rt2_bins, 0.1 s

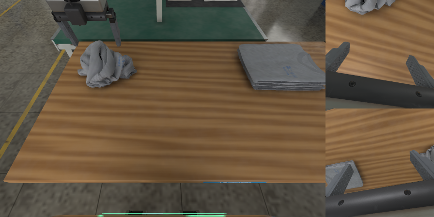R 385 -122 500, 0 0 -100, 0 100 0, 110. L 514 185 277, 15 0 -99, 0 -100 0, 110. Base. Head 0 55. Camera 112 0 521, 57 0 -82, 0 -100 0

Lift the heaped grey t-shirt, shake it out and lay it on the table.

0 128 128 128 128 128 128 0 138 129 116 128 126 128 0 128 128 128 128 128
